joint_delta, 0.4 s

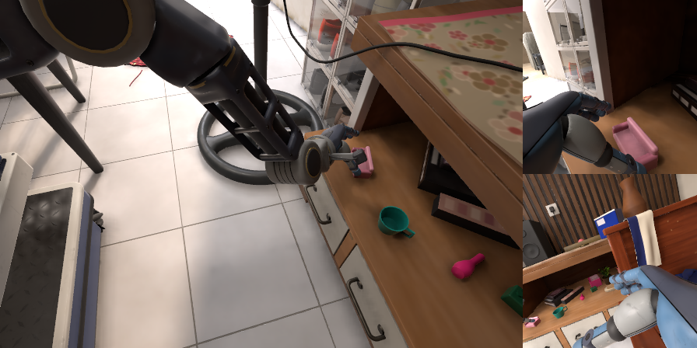R joints 92 48 30 137 93 60 -109, 526 -324 450, 56 77 -29, 83 -55 13, 81, tips 13 -10 103, 18 89 104, 3 90 105, -11 90 102. L joints -3 73 8 76 55 -45 17, 926 131 277, 70 -13 -70, -33 -93 -16, 81, tips 13 8 104, 18 -87 105, 3 -88 105, -11 -88 102. Torso joints 21. Camera 621 -202 748, 16 57 -81, 96 -27 0

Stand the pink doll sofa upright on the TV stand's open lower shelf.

L521401519702432429596500t500500500i500500500m500500500r500500500
